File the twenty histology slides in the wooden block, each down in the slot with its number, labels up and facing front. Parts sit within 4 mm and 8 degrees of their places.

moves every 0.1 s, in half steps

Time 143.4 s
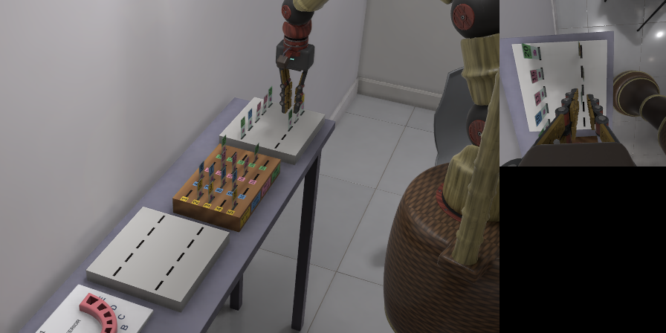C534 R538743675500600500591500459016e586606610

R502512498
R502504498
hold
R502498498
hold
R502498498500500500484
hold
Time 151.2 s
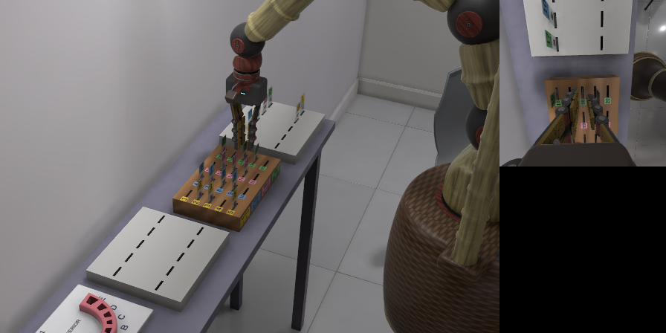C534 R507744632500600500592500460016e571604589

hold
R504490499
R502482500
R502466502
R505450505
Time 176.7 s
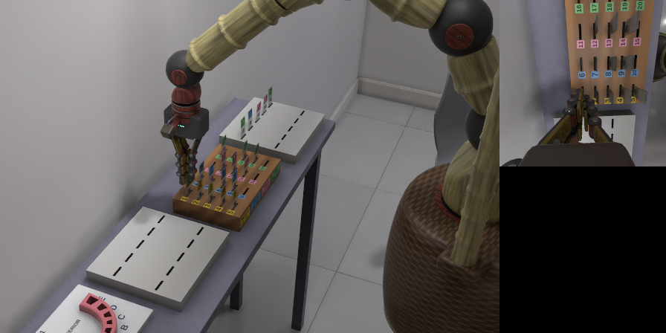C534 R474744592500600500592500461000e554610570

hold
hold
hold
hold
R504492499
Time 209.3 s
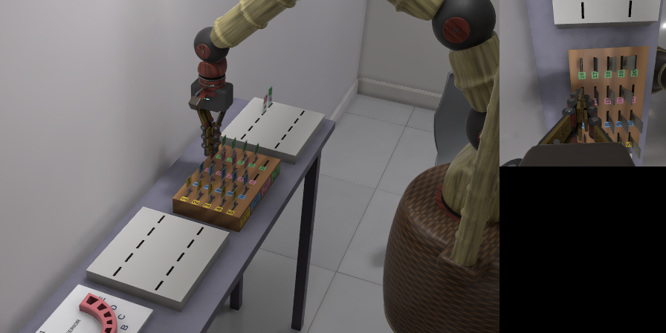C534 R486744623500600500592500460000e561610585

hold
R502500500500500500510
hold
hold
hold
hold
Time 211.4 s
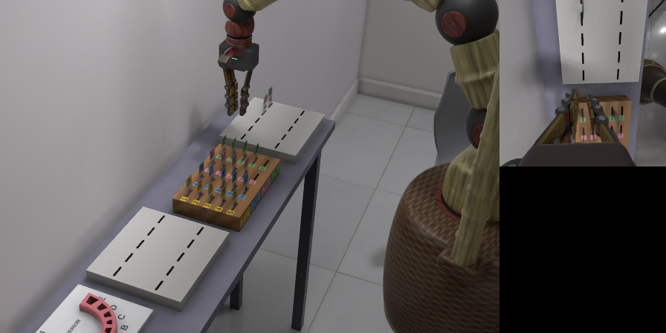C534 R503733659500600499592500460016e571608601

R560498621
R558502621
R554508614
R550514601
R538514572502502500500
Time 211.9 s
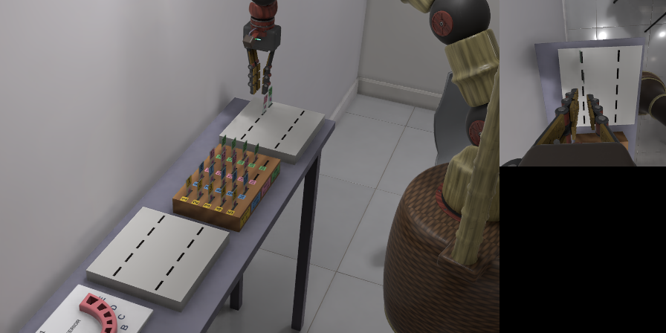C534 R516735688500600499591500460016e576617618

R522508541
R509502515
hold
hold
hold
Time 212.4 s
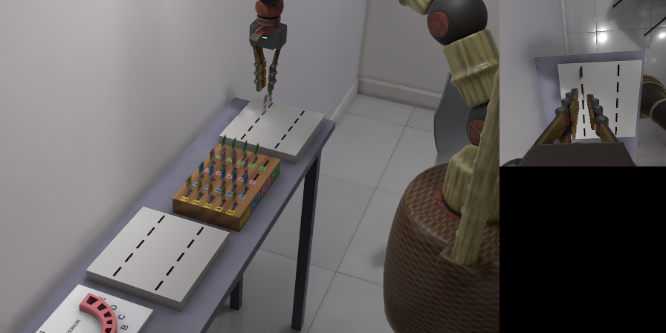C534 R521737697500600500591500459016e577620621

hold
hold
hold
R499496496
hold
R499496496
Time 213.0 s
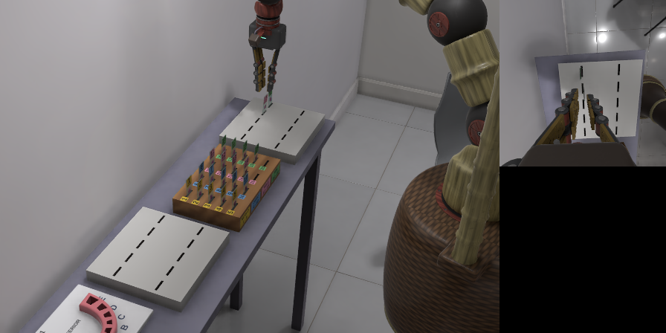C534 R520737696500600500591500459016e577620621

hold
hold
R502506498
R502516498
R502524498
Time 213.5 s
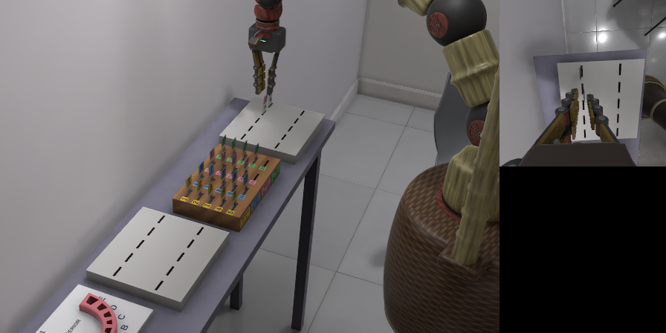C534 R520740696500600500591500459016e577621622

R500524498
R502520498
R502512498
R502504498
hold
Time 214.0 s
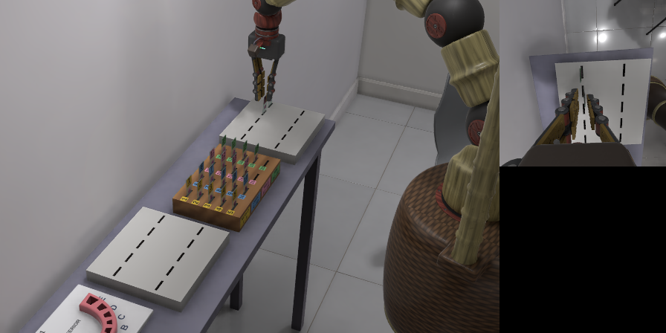C534 R520745696500600500591500459016e576624623

hold
hold
R502496498500500500484
hold
hold
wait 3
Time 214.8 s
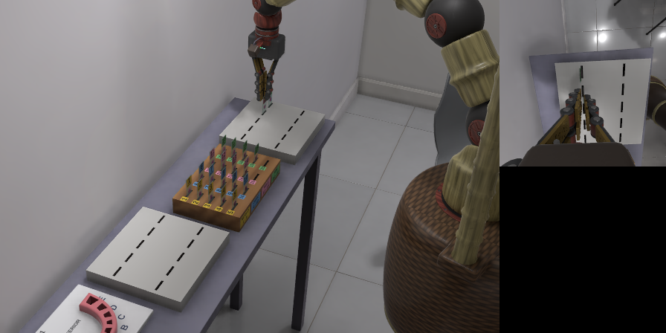C534 R520745696500600500591500459001e576624623

hold
hold
hold
hold
hold
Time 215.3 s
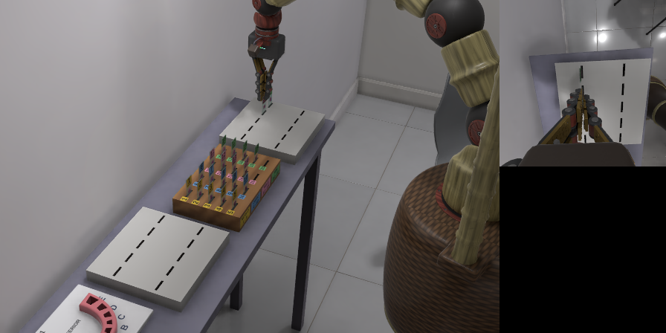C534 R520745696500600500591500459000e576624623

hold
R502492498
R502484498
R502462498
R502436498
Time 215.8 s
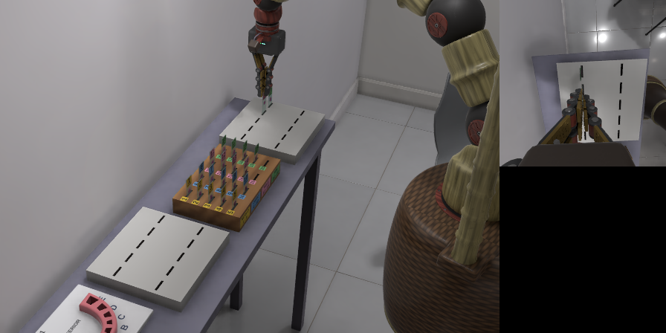C534 R520740696500600500591500459000e576622622

R502416498
R502408498
R501416484
R497434462
R495460430
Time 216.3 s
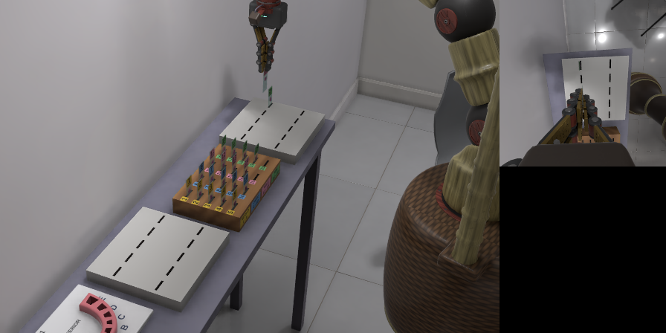C534 R520720691500600500591500459000e580610615

R495480397
R493490375500498500500
R493496365
R493496365
R491498367
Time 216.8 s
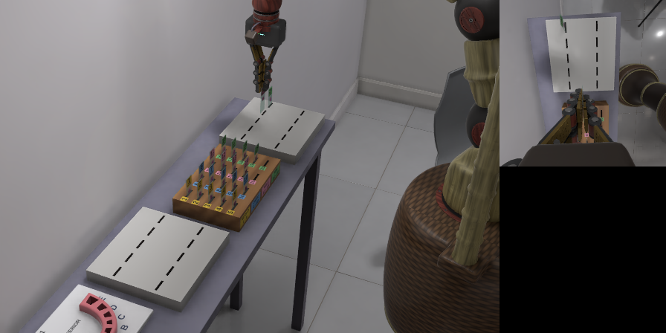C534 R517718657500600501591501460000e583596596

R492498369
R493498367498498498500
R493496367498498500500
R494498371
R495504387
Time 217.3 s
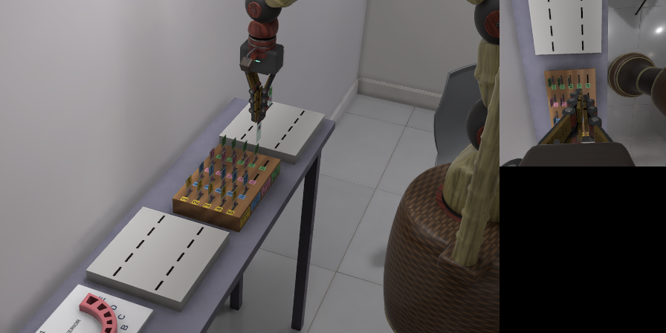C534 R515719621500600501592501460000e587588577

R496516413
R498534445
R499550476
R503558493
R502552500
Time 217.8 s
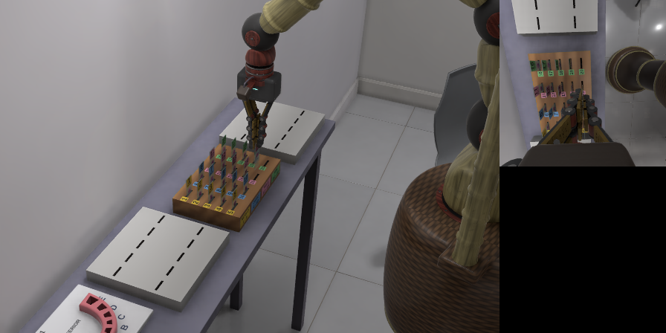C534 R514731611501600500592499460000e583590574

R502538500
R504520499
R504506499
R504498501500498500500
hold
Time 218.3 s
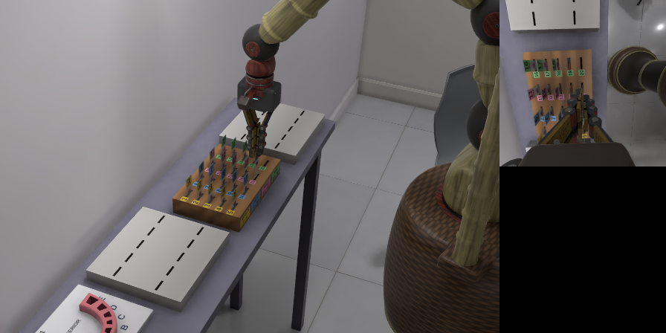C534 R514735611500600500592500461000e580593576

hold
R502498500
hold
hold
R504496501
hold
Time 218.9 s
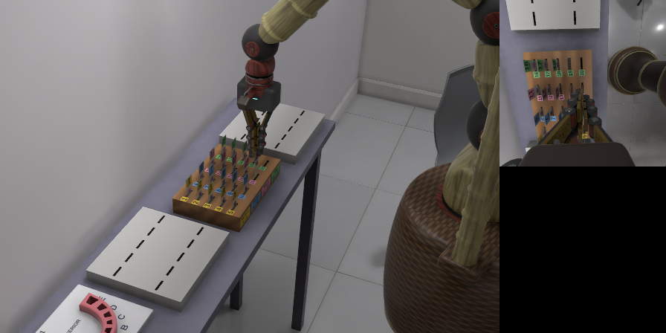C534 R514736611500600500592500461000e580593576

hold
hold
R504498501
R504500501
R504504501
R502506502
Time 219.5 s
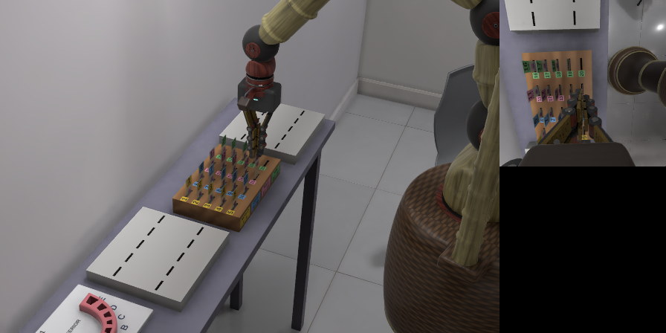C534 R514737611500600500592500461000e580593576

R502508502
R502508500
R504508499
R504508499
R504508499
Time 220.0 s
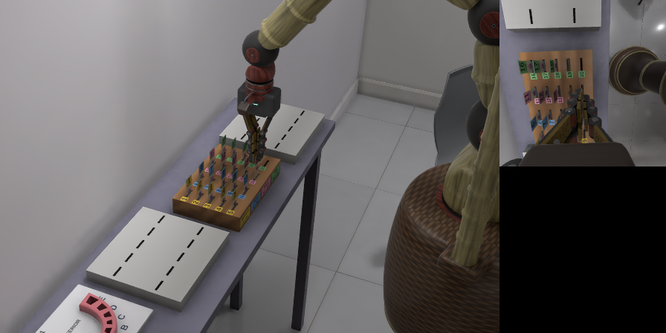C534 R514740611500600500592500461000e579595577

R502508500
R502508500
R502508502
R504506501
R504506499
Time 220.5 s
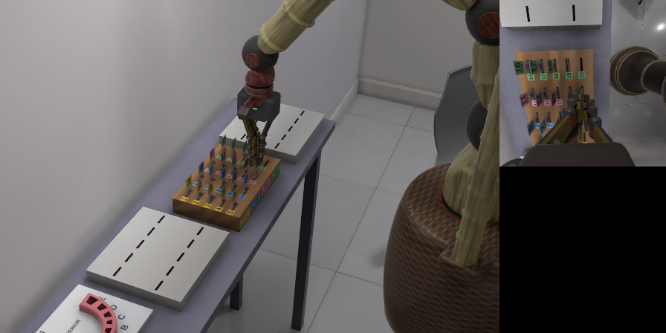C534 R514743611500600500592500461000e577596578

R502506500
R502506500
hold
R504500501
hold
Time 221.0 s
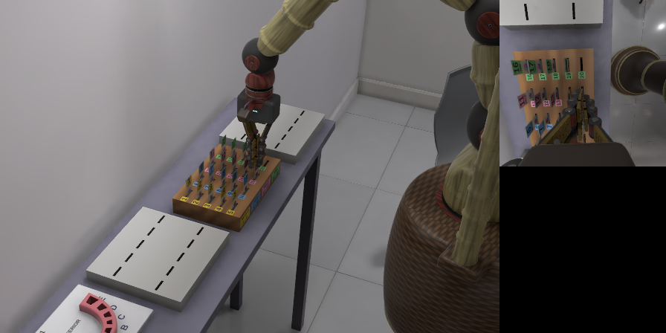C534 R514744611500600500592500461000e576597578

hold
hold
R502496500500500500500
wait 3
R504496501500500500510
hold
